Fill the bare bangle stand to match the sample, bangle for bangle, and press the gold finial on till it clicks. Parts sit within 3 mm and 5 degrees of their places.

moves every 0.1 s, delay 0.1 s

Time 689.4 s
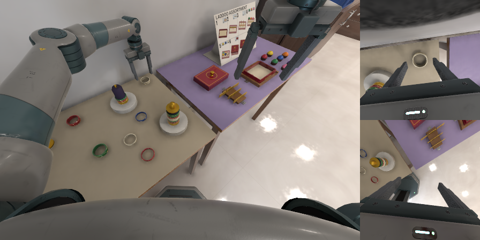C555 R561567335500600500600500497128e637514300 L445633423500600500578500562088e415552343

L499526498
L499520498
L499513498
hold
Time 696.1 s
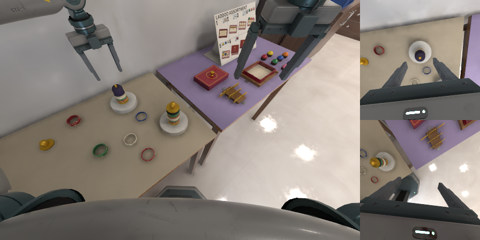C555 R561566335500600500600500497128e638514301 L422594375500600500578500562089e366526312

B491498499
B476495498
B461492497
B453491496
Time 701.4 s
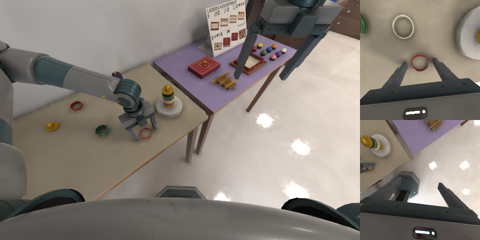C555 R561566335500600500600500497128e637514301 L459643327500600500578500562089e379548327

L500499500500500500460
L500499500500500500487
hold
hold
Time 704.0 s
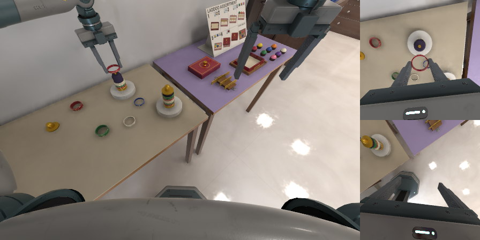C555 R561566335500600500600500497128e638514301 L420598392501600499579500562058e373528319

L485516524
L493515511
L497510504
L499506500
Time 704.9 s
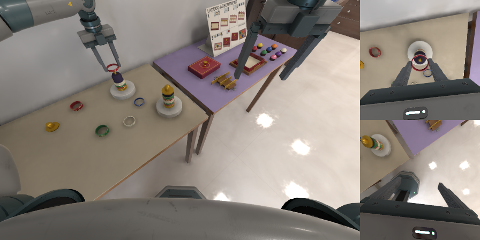C555 R561566335500600500600500497128e638514300 L415604400500600500578500562058e377532323

L501512499
L500523499
L500530499
L500535499
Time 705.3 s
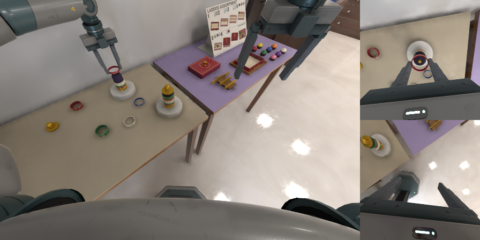C555 R561566335500600500600500497128e638514301 L415608400500600500578500562058e377534324

L500534499
L500529499
L500522499
L500515499
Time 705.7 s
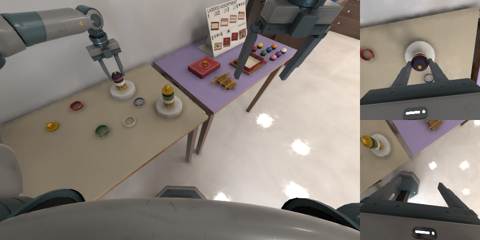C555 R561566335500600500600500497128e638514300 L415619400500600500578500562058e377539325

L500508499501500500530
hold
L500501499
hold
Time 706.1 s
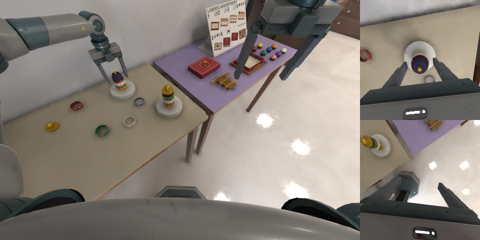C555 R561566335500600500600500497128e638514300 L415622400500600500578500562088e377541325

hold
hold
L501488499e503493501
L500476498e503487501
L500458495e500479497
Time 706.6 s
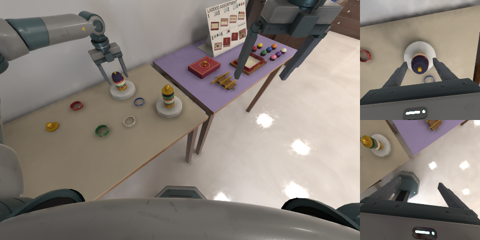C555 R561566335500600500600500497128e638514300 L415622400500600500578500562088e377541325

L499447489e496475493
L497449473
L495460457
L492478441
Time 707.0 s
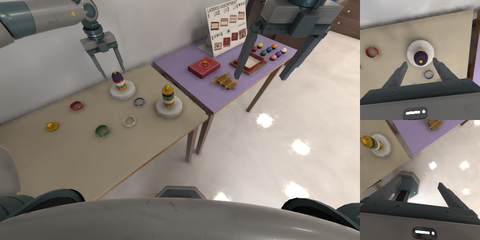C555 R561566335500600500600500497128e638514300 L415608398500600501578500562088e375533322

L491492431
L490506427e459505457
L491516426e462509457
L491525427e465514458
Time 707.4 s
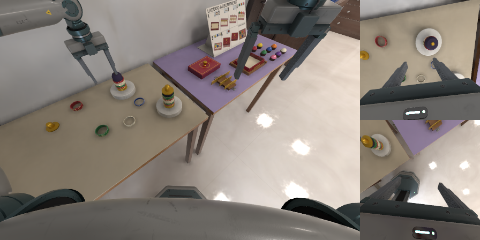C555 R561566335500600500600500497128e638514301 L412603378500600502579499562088e362532309

L492530429e468518459
L492534430e470518458
L492535431
L492536432
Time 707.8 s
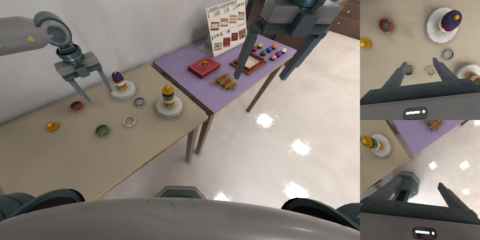C555 R561566335500600500600500497128e638514301 L409612356499600502578500562088e350536295

L493537435
L494537447
L497536462
L498529478
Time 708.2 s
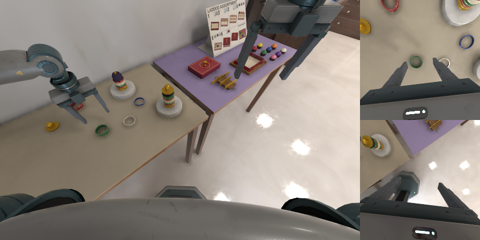C555 R561566335500600500600500497128e638514301 L407624336500600501578499562088e343543281

L500521489
L500512495
L501506497
hold
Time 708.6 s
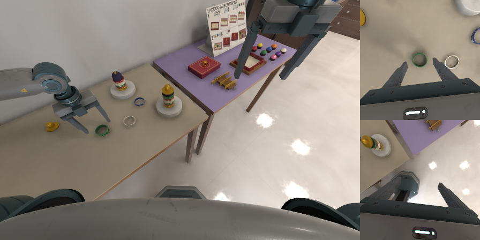C555 R561566335500600500600500497128e638514301 L406632331500600501578500562088e341546279

hold
hold
L500509499
L500518499
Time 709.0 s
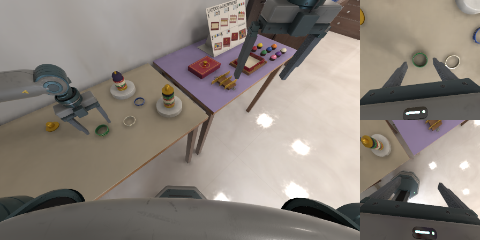C555 R561566335500600500600500497128e638514301 L406633331500600501578500562088e341547279

L500525499e503504508
L501526499
L501520499
L501513499500499500500
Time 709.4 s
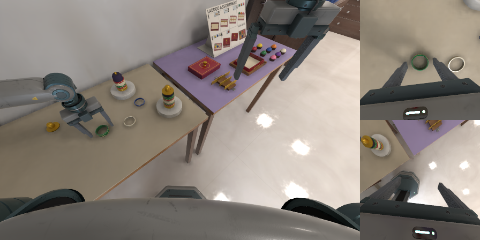C555 R561567335500600500600500497128e638514301 L406641331500600500579500562088e342549280

hold
hold
L500500499
L500499499500500500460
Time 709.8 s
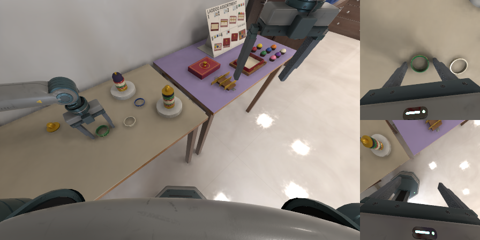C555 R561567335500600500600500497128e638514301 L406644331500600500578500563088e342550281

L500499499500500500460
L500499499500500500464
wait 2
L501499499
hold
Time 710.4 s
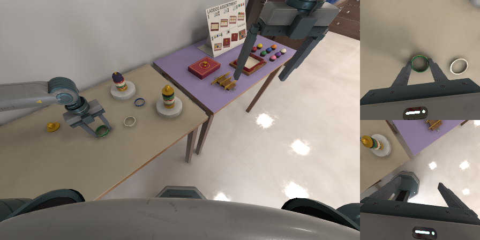C555 R561567335500600500600500497128e638514301 L406644330500600500578500563058e342550281

hold
L501489499
L501477500
L501460506
L502448514
L504444529e508478516
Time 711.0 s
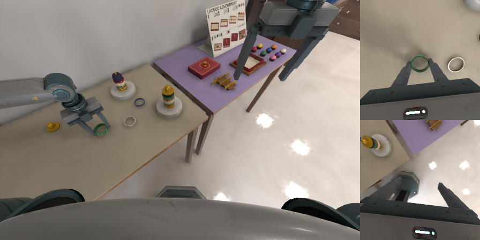C555 R561567335500600500600500497128e638514301 L407638331500600500578500563058e342549280

L506446541
L507451551
L508454556
L509455559
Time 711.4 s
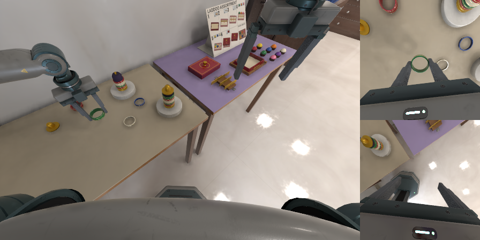C555 R561567335500600500600500497128e638514301 L408621342500600500578500563058e345541286

L509456559e528476540
L509458560e531477541
L509461562e534477541
L509468565
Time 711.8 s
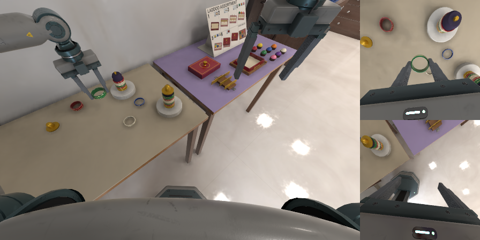C555 R561566335500600500600500497128e638514301 L410607361500600499578500563058e353534299

L510475567
L510484569
L510493568
L508504558
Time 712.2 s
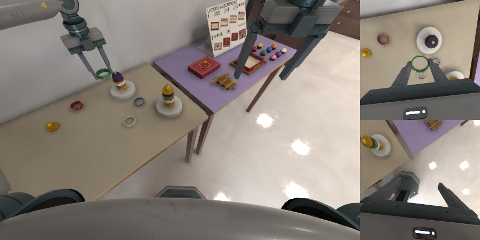C555 R561566335500600500600500497128e638514301 L413598383500600499578500563058e366529312

L506513545
L503516527
L501515513
L500510504
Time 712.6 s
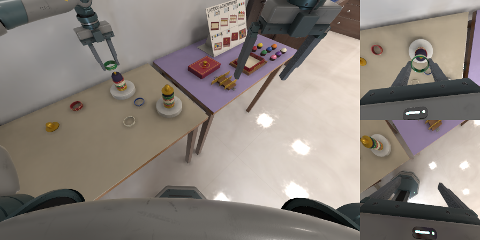C555 R561567335500600500600500497128e637514300 L415601399500600499578500563058e377531323

L500506500
hold
hold
hold
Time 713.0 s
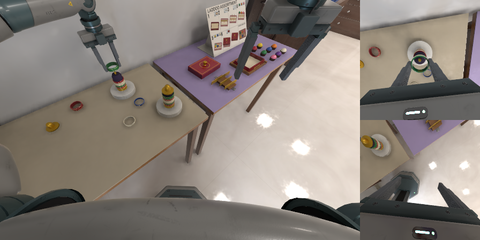C555 R561566335500600500600500497128e638514300 L415603400500600500578500563058e377532324

hold
L499504499e503500502
L499510499
L499519499
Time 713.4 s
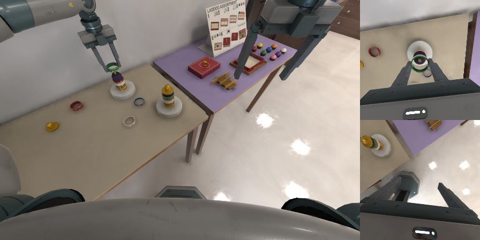C555 R561566335500600500600500497128e638514300 L415604400500600500578500563058e377532324

L499526499
L500530499
L500529498
L500524499
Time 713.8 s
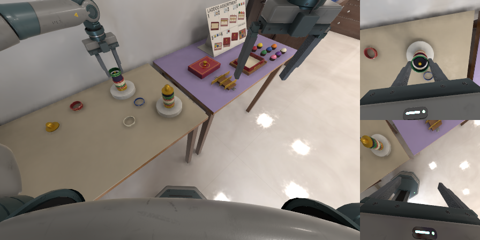C555 R561566335500600500600500497128e638514300 L415613400500600500578500563058e377535324

L500519498
L500512499
L500507499500500500530
hold
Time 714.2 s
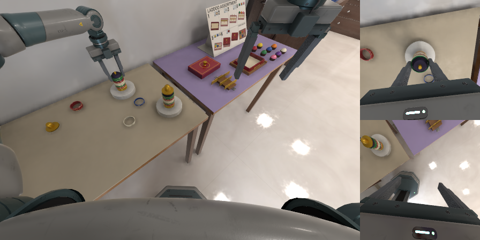C555 R561566335500600500600500497128e638514300 L415619400500600500578500563058e377539324

hold
hold
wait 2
L500489499
L500477498
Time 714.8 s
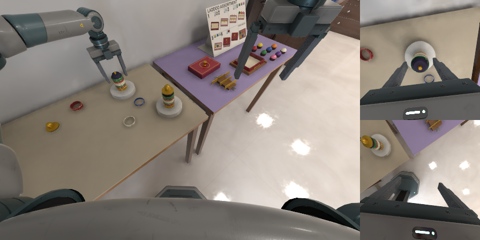C555 R561566335500600500600500497128e638514300 L415619400500600500578500563088e377539325

L496461495
L490452489
L477456479e480479479
L464468468
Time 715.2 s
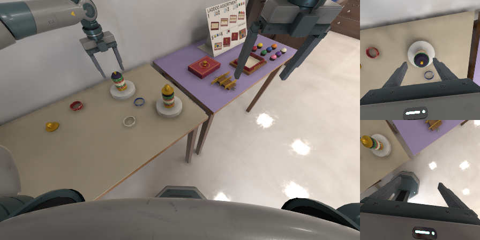C555 R561566335500600500600500497128e638514300 L413608399500600500578500563088e376535323

L453483459
L447494454
L445503452
L445510451500500500482
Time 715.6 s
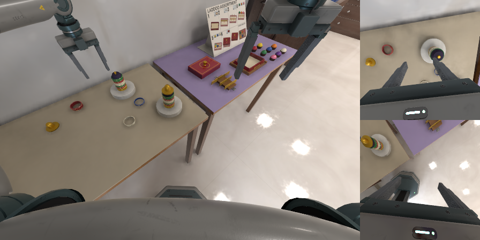C555 R561566335500600500600500497128e638514301 L399602387500600500578500563088e364532311

L446514451
L447517452
L447518452e469514450
L447519452
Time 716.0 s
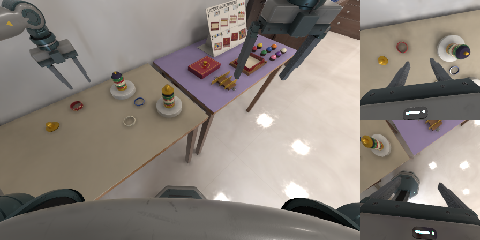C555 R561566335500600500600500497128e638514301 L381607372500600501578499563070e350537294

L446519452
L447519452
L446519452
L447520452
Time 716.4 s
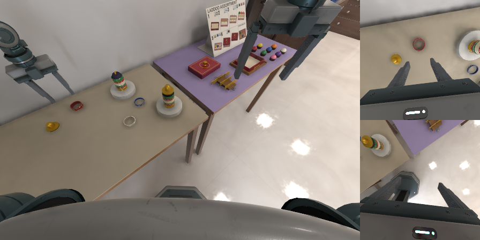C555 R561566335500600500600500497128e638514301 L364614357500600501578499563070e341542276

L448521453
L450522455
L459525463
L470528473
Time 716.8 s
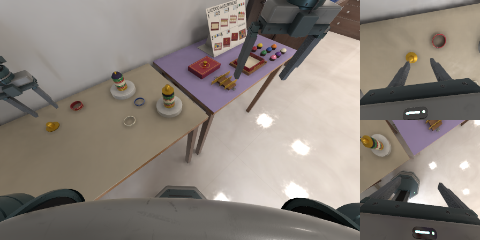C555 R561566335500600500600500497128e638514301 L347621342500600501578499563070e336548259

L483525484
L492518492
L498511496
L500505498
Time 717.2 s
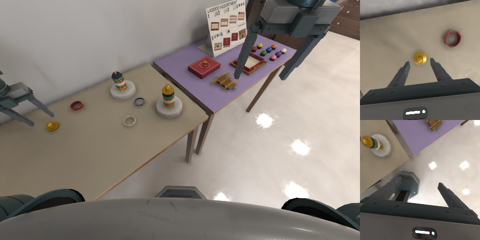C555 R562566335500600500600500497128e638514301 L341629337500600500578500562070e335551253

hold
hold
hold
L501509499
L502519498
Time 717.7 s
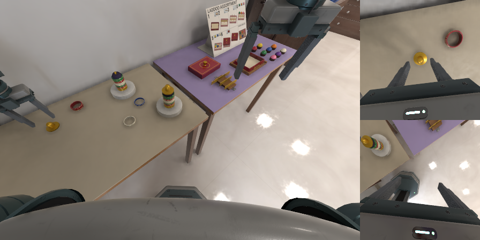C555 R562566335500600500600500497128e638514301 L341630337500600500578500563070e335551253

L502528498
L501529499
L501522499
L501513499
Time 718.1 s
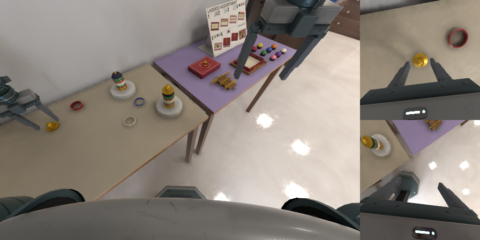C555 R561566335500600500600500497128e638514301 L341637337500600500578500563070e335552254

hold
L501501499
hold
L501499499500501500460
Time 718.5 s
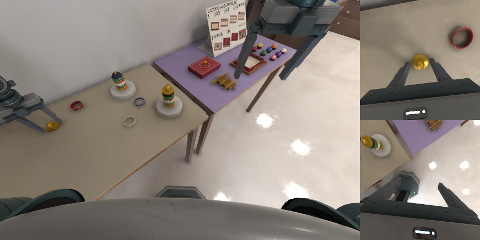C555 R562566335500600500600500497128e638514301 L341641337500600500578500563070e335552254

L501499499500501500460
L501499499500500500460
L501499499500500500477
hold
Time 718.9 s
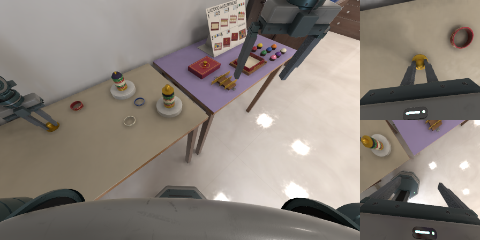C555 R562566335500600500600500497128e638514301 L341641337500600500578500562028e335552254

hold
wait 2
L501489500
L503477501
L509461507
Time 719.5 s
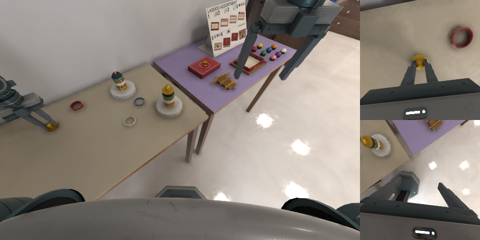C555 R562566335500600500600500497128e638514301 L341640337500600500578500562027e335552254

L518451514
L530450524
Re499500501 L540456532e507483538
L546462538
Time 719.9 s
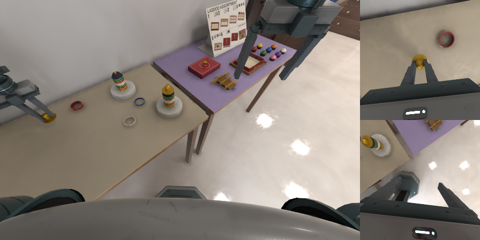C555 R562566335500600500600500497128e638514301 L347626342500600500578500562027e335550257

L549465541
L550467542
L552468542
L552468542
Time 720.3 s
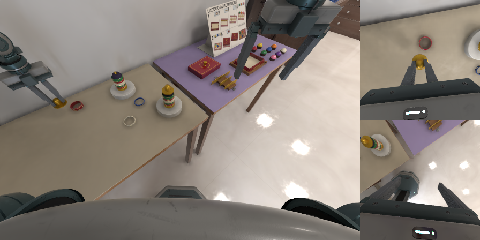C555 R561566335500600500600500497128e638514301 L362615355500600500578500562027e339544271

L553468542
L552469543e529477553
L552469543
L552470543
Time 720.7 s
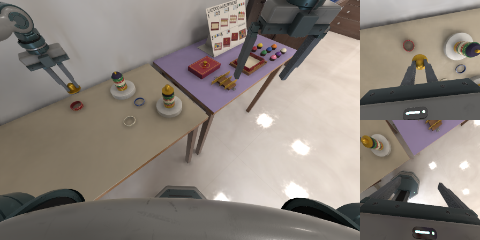C555 R561566335500600500600500497128e638514301 L379606369500600500578500562027e346538288

L553471543
L554476544
L555482545
L555488545
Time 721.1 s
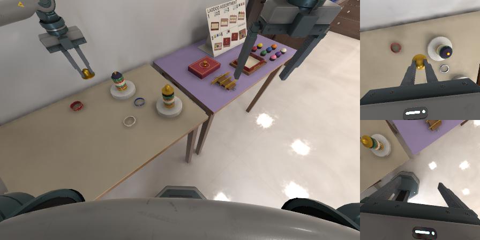C555 R561567335500600500600500497128e638514301 L395598383500600499578500562027e358531304

L554495544e551493548
L546504537e545498540
L536512529
L522515517
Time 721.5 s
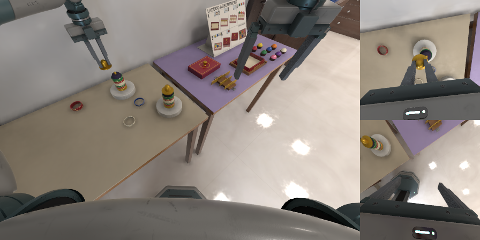C555 R561567335500600500600500497128e637514300 L411597397500600499578501562027e373529319

L511514508
L503509502
hold
L500502499
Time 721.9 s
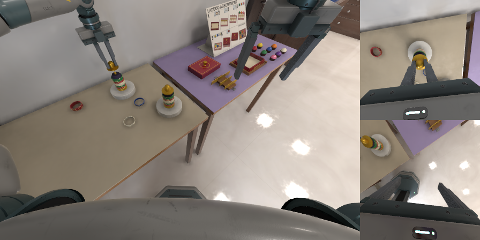C555 R561566335500600500600500497128e638514300 L415601400500600500578500562027e378530323

hold
hold
hold
hold
L500504498
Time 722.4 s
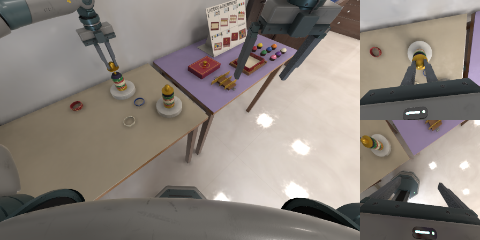C555 R561567335500600500600500497128e638514300 L415602400500600500578500562027e378531323

L499509498
L499513498
L499514498
L500512499
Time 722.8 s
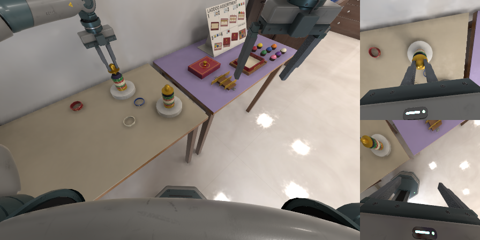C555 R561567335500600500600500497128e638514300 L415605400500600500578500562027e377532324

L500510499
L501508499
L501507499
L500505498
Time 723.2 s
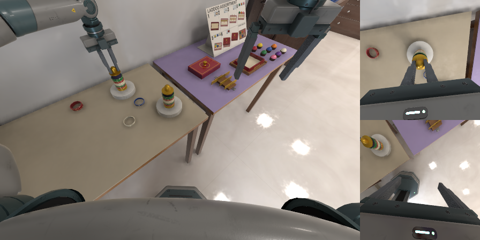C555 R561567335500600500600500497128e638514300 L415608400500600500578500562027e377534324

hold
hold
L500499499
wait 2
L500502499
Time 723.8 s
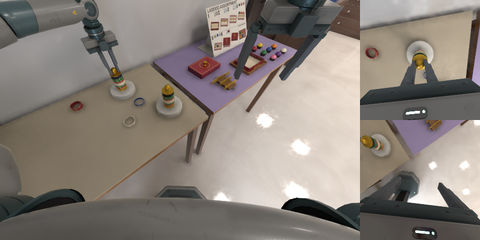C555 R561567335500600500600500497128e638514300 L415609400500600500578500562027e377535324

L500505499
L500508499
L500511499
L500513499
L500514499
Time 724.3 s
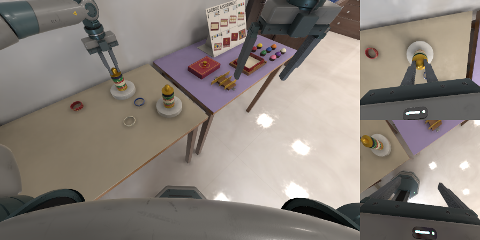C555 R561567335500600500600500497128e637514301 L415610401500600501578500562027e377535325

hold
hold
L500509498
L500504498
L500501498
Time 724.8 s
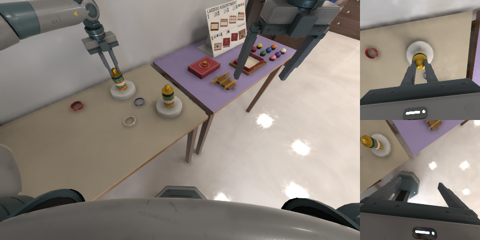C555 R561567335500600500600500497128e637514302 L415610401500600501578500562027e377535325

L500499498
L500497499
L500496499
hold
